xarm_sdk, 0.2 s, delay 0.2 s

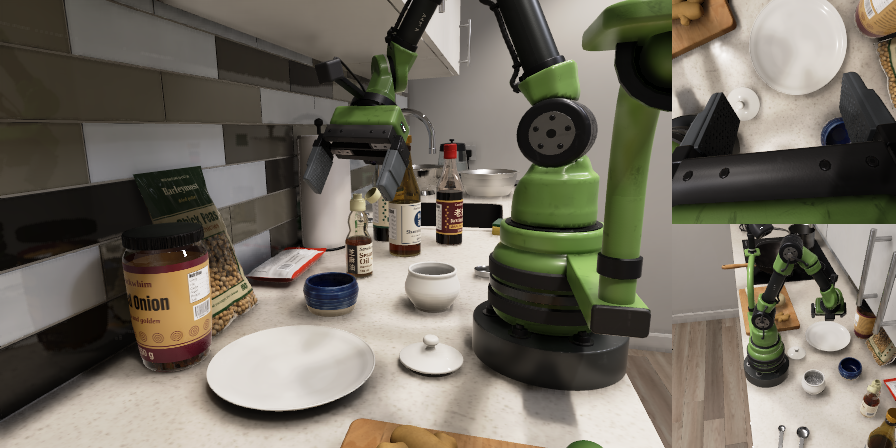R 241 47 224, 16 59 -79, 98 -20 5, 94. Camera 64 587 286, 34 -92 -20, -94 -33 -4
arm.set_servo_cartesian([241.1, 46.9, 224.4, 176.2, -37.7, 80.8])
arm.set_gripper_position(850)

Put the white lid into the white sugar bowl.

arm.set_servo_cartesian([200.2, 73.2, 191.0, 177.6, -33.6, 109.8])
